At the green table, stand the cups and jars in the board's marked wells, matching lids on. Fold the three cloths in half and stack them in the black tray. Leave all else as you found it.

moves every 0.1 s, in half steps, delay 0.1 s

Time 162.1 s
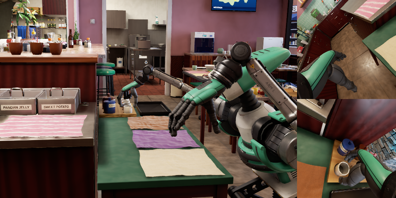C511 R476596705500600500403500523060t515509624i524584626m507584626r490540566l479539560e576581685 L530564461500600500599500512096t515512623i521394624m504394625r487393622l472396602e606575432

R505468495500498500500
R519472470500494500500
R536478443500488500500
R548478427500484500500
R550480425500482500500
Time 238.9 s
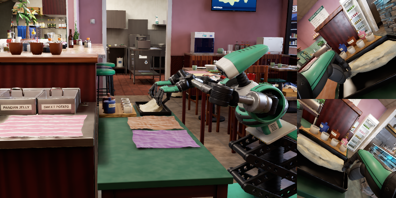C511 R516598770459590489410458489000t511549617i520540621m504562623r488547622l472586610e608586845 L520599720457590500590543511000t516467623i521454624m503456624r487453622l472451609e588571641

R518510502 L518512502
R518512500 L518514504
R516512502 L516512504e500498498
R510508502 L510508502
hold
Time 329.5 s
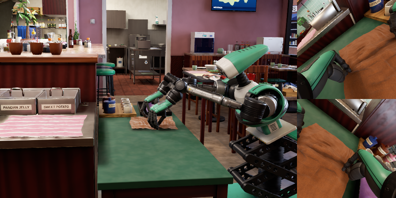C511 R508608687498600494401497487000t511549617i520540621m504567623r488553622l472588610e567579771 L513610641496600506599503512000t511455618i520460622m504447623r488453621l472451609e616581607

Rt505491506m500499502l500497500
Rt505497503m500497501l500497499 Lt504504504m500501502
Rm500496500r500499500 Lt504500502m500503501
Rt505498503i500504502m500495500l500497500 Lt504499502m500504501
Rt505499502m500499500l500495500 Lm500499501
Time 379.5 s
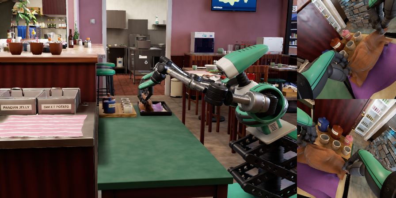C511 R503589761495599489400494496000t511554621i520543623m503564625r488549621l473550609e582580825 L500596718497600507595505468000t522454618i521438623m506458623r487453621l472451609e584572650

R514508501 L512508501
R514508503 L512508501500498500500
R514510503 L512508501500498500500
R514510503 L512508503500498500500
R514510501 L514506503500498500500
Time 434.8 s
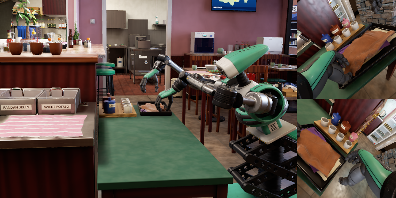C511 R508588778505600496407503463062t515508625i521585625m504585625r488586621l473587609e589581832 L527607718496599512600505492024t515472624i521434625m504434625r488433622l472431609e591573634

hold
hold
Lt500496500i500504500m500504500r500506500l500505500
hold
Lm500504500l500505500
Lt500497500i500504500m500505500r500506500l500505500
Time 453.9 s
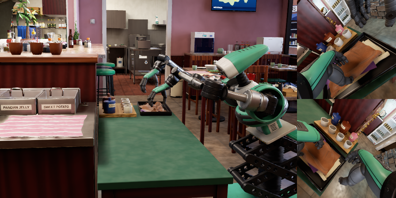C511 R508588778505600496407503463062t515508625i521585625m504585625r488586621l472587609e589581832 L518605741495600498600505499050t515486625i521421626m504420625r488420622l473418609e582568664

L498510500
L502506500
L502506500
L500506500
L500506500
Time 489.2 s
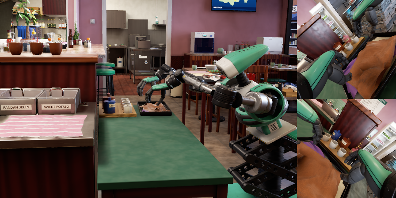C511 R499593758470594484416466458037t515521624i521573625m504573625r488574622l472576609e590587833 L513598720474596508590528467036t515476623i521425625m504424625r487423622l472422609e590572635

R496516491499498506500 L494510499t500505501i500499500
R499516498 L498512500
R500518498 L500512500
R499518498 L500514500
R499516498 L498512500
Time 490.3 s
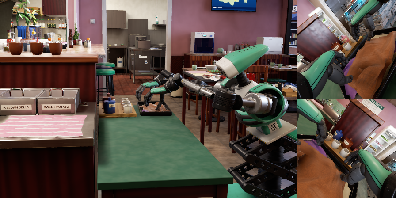C511 R498599756466593483418462457038t515520624i521573625m504573626r488574622l472576609e590590833 L511602720472596510588529464042t515482625i521424625m504424626r487423622l472422609e590575633

R502514499 L502512500
R500514498 L500510500
R500514498 L502512500
R502512499 L502510500
R502512499 L502510500
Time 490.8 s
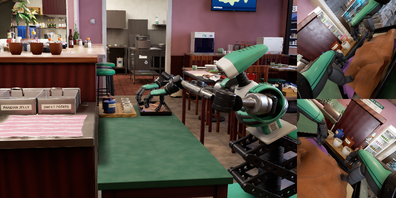C511 R498603755466593483418462457038t515520624i521573625m504573626r488574622l472576609e590591834 L511605720472596510588529464042t515482625i521424625m504424626r487423622l472422609e590577633

R502512499 L502508500
R500510500t501500500 L500508500
Rt501499500 Lt500502500
hold
Rt501497500 Lt501503500
hold
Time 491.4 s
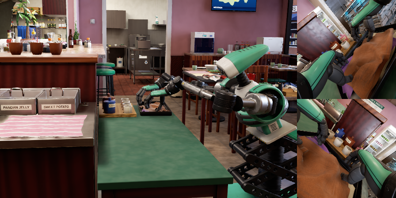C511 R498604755466593483418462457036t515522624i521573625m504573626r488574622l472576609e591592834 L511606720472596510588529464041t515480624i521424625m504424626r487423622l472422609e590577633

R498506501t501496501 Lt501504500
R495506503t501496501 Lt501504501
R494506507t501495501 L500506502
R494506507 Lt501504501
R494506509
R491506510t498495501 Lt501505501
R491506510
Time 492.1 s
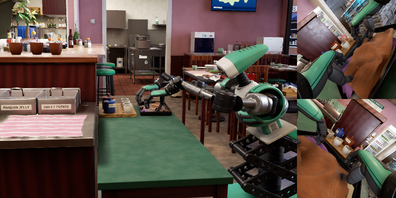C511 R498604756466593482418462457037t517521624i521573625m504573626r488574622l472576609e591592834 L512606720472596510588529464041t515480624i521424625m504424626r487423622l472422609e590577633

R493506511t497495501 Lt501506501
R493508511t497495501
R493508511t496494501
R494508509t496494500
Rt495493500 Lt501507500
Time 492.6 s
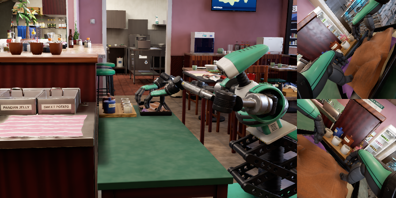C511 R496604758467593482418462457037t518521625i521573625m504573626r488574622l472576609e591592834 L511606720472596510588530464041t515481624i521424625m504424626r487423622l472422609e590577633

hold
Rt494493500 Lt502507500
hold
Rt494493500 Lt501507501
Rt494493500
Rt494493500
hold
R497506503 L500504500t500508501
R500506502t494494501 L500502500
L499502498
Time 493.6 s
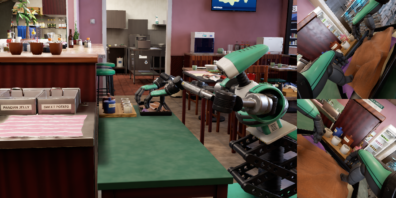C511 R496604758467593482418462457038t515520624i521573625m504573626r488574622l472576609e591592834 L511605720472596510588530464042t516481624i521424625m504424626r487423622l472422609e590577633

L497502495e503494497
Re501494502 L497504493
Rt496493500 L498504491
L498504491t498504500
L496504491
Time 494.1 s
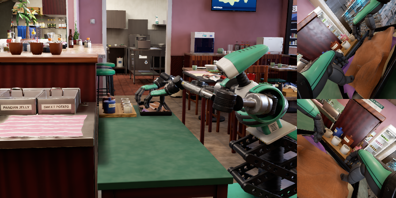C511 R496603758466593482418462457038t514520625i521573625m504573626r488574622l472576609e591591835 L511605719472596510588530464044t517484625i521424625m504424626r487423622l472422609e591577633

L496506491t496504499
L496506491t496503499
Rt497493500 L496504491t496502499
L496504491t497501500
L496504493t498500500
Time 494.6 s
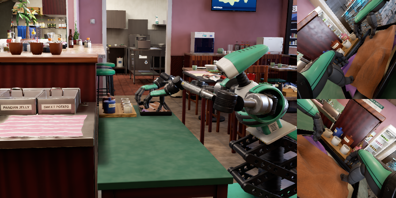C511 R496603758466592482418462457038t514520625i521573625m504573626r488574622l472576609e591591835 L511605717472596510588530464046t515485624i521424625m504424626r487423622l472422609e591577631

Rt497494500 L497504493
Lt499500500
Rt498494500 L499502498t499500500
Lt499500500
Lt499499501
Rt498495500
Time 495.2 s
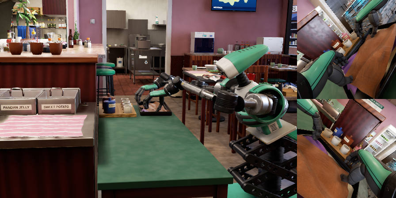C511 R496604758466593482418462457039t514519624i521573625m504573626r488574622l472576609e591591835 L510605716472596510588529464044t514483624i521424625m504424626r487423622l472422609e592577631

hold
hold
R498500501t499495501 L498496500t500501500
R498492501 L498490500
R500486502t499496501 L500486500
R500480502 L502484500
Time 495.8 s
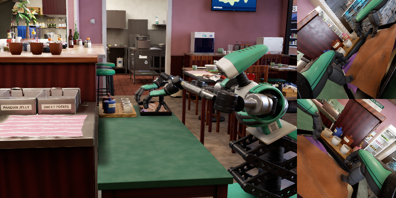C511 R496603758467593483418462457041t514517625i521573625m504573626r488574622l472576609e591591835 L510605716472596510588529464043t514482625i521424625m504424626r487423622l472422609e592577631

R502478500t500501500 L502482500t501500500
R500478500t501504500 L500482500
R500482500 L500484500
R501482502500500498500t501504500 L501486502
R508482510502502492500 L509486504499494496500
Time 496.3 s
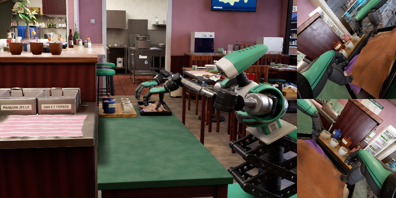C511 R496598759467593483418462457040t514518625i521573625m504573626r488574622l472576609e590590834 L510601716472596510588529464043t515483625i521424625m504424626r487423622l472422609e592575631

R515482522503504486500 L519486506499486494500
R518484529506504483500 L524486510500482492500e496476516
R519484531506504481500 L524488510498482491500e496474518
R518482531506504481500 L522488509498482491500
R518486531507504479500 L524492510498482489500
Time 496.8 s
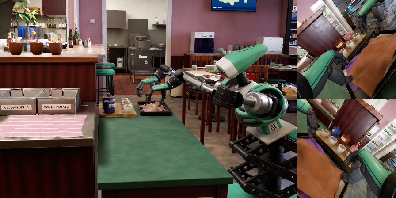C511 R500594764477596487413473459038t514520625i521573625m504573626r488574622l472576609e590587834 L514597717476597506593525473043t515483625i521424625m504424626r487423622l472422609e591571634

R518484531506504481500 L524488510498482489500
R520484529506504481500 L524488510498482491500
R520482529506504481500 L523488507498482491500
R518484529506504481500 L522490509498482491500
R516484528506504481500 L522488509498482491500
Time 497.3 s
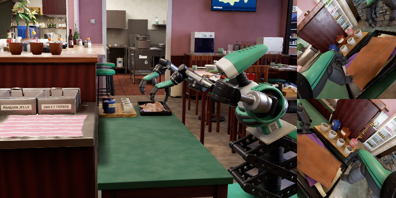C511 R505590772493599492408491461038t514520625i521573625m504573626r488574622l472576609e590583833 L520595719484599502598516488043t515483625i521424625m504424626r487423622l472422609e590567639

R516486528506504481500 L522488509498484491500
R512490519 L515492506499490494500
R504496507501502494500 L506496501499496498500
hold
R500500498500500500500
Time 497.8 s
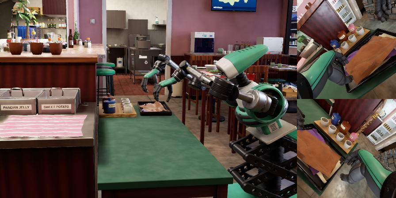C511 R509588778505600496407503464038t514520625i521573625m504573626r488574622l472576609e589581832 L525593721489599499599511499043t515483625i521424625m504424626r487423622l472422609e589564643

hold
hold
hold
R505494503t501495499i500505500m500505499r500505500l500505500 L507492496t500505500i500495501m500495500r500495500l500495500
R510488509t501490499i500510500m500510499r500510500l500510500 L513484489502502500500t500510499i500489500m500489499r500490500l500489500
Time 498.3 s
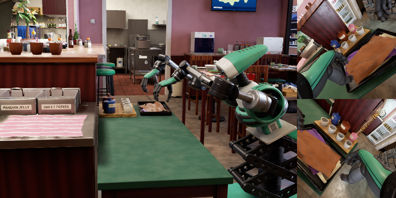C511 R509588777505600496407503464038t515520625i521573625m504573625r488574622l472576609e589581832 L525593720489599498599511499043t515483625i521424625m504424626r487423622l472422609e589564643

R512482511t500485500i500515500m500515500r500514500l500515499e512490509 L516476485501504502500t500515500i500484500m500484500r500485500l501488499
R512482509t500482500i500517500m500517500r500517500l500515497 L516478485501504502500t500518500i500483500m500482500r500483499l501488497
R512484509t500481500i500518500m500518500r500518500l500514495 L516478485500504502500t500517500i500484500m500482500r500483499l501489496
R512488509t500482498i500517499m500518500r500515500l500512494 L516480485500504502500t500515498i500489499m500485499r500485500l499487494
R512484509l500509496 L514478485500504502500i500492499m500491500l499490495
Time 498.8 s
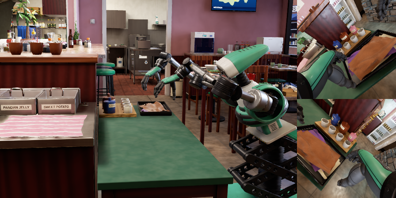C511 R512584780505600496407503464085t515497625i521598626m504597625r488597622l472597606e590579833 L528588717488599499599512496090t515506625i521400626m504400626r487400621l473404607e591562639

R514484509i500505499r500507500 L514478485501504502500i500495499m500496500r500495500
R514484509l500502499 L516478485
R512484509 L516478485500504502500e514490485
R512484509 L515478487500504502500e513488487
R512484511 L514480485
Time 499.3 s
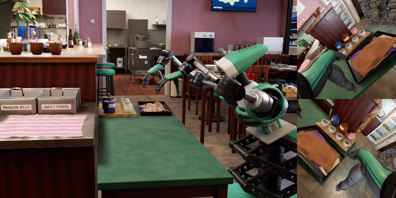C511 R515580782505600496407503464096t515488623i521606624m504606625r487607622l472604602e592578835 L532582713485599500599515493096t515512623i521396625m504394625r487393622l472396602e594561635

R514482511 L516478485502504500500
R514484509 L516480485502504500500
R512486509 L514478485501504502500
R512484509 L515478487
R512484509 L516478485500504502500
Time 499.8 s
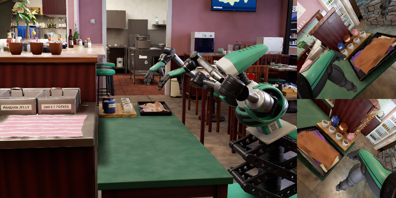C511 R518577785505600496407503464096t515488623i521606624m504606625r487607622l472604602e594578836 L535577710484599502598516490096t515512623i521396625m504394625r487393622l472396602e597560631

R512484509 L516478485500504502500
R512484509 L514478485500504502500
R512484509 L513480487
R509490506 L510486492500502500500
hold
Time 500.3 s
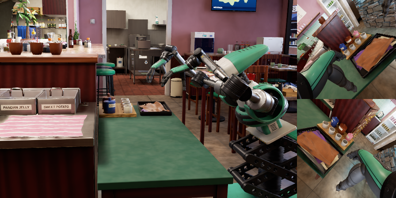C511 R521573787505600496407503464096t515488623i521606624m504606625r487607622l472604602e595577837 L539572706483598502598517487096t515512623i521396625m504394625r487393622l472396602e600559627

hold
hold
hold
hold
hold
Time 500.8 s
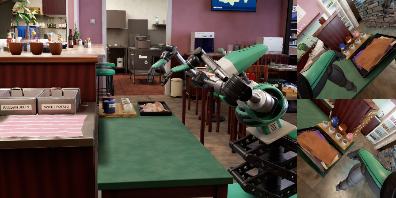C511 R521573787505600496407503464096t515488623i521606624m504606625r487607622l472604602e595577837 L539572706483599502598517487096t515512623i521396625m504394625r487393622l472396602e600559627

hold
hold
hold
hold
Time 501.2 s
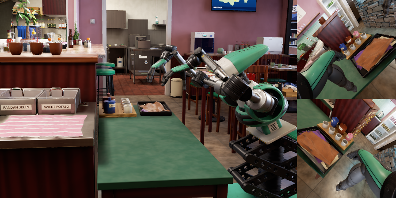C511 R521573787505600496407503464096t515488623i521606624m504606625r487607622l472604602e595577837 L539572706483599502598517487096t515512623i521396625m504394625r487393622l472396602e600559627

hold
hold
hold
hold
hold
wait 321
done
